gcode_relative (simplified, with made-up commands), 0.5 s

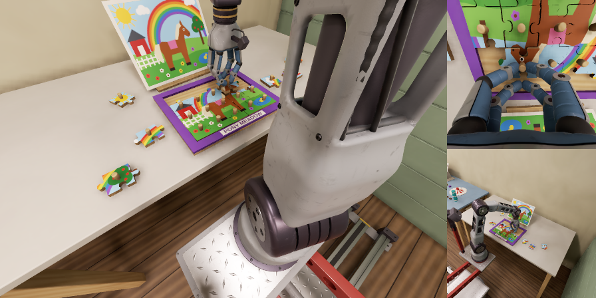R 707 -156 50, 0 0 -100, 1 100 0, 8, tips 18 -10 147, 18 14 146, -18 7 146, -18 -5 146. Base. Camera 302 146 328, 49 -36 -79, -59 -81 0

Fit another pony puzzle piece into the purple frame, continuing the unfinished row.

G91 G1 X0.3 Y-1.5 Z-7.1 A-1.4 B-0.2 C0.5 S0.0
